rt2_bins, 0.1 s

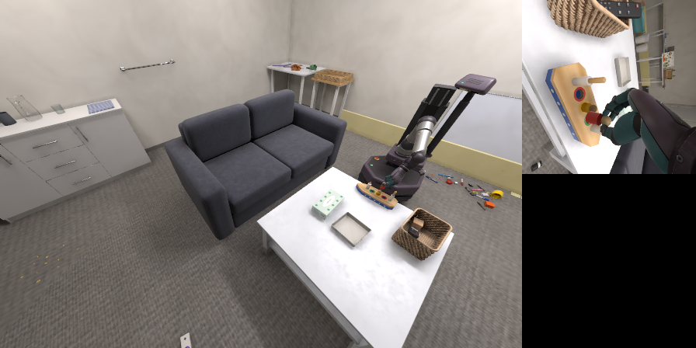R 711 4 582, 4 -55 -84, 97 23 -10, 14, tips 15 33 124, 23 62 125, 6 60 125, -10 43 56, -22 42 51. Base. Camera 1915 5 1475, -51 -53 -67, -70 71 -3

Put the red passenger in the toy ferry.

0 132 137 120 126 126 132 253 128 128 128 128 128 128 128 128 128 128 128 128 128 128 128 128 128 128
